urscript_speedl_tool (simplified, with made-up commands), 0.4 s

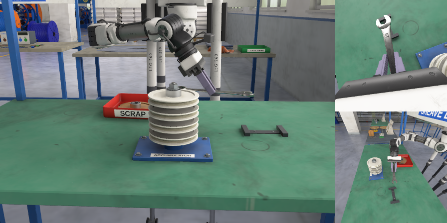R 131 231 950, 56 82 -12, -22 1 -98, 19. Base. Camera 358, 0 30 95, 100 1 0

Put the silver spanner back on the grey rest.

speedl(in_tool([0.124, 0.000, 0.209, 0.16, 0.00, -0.22]), a=5)
rq_move(255)
set_base([0.000, 0.000, 0.000])
